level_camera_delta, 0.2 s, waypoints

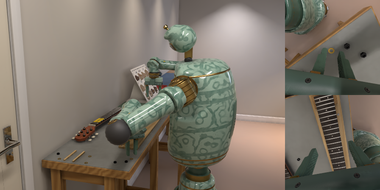R 76 444 1963, 0 100 0, 96 0 -27, 70. L -46 571 1326, 0 100 0, -91 0 -41, 25. Base. Camera 606, 0 22 98, 100 -1 0

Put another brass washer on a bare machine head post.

L500502501500500500501 B500500500
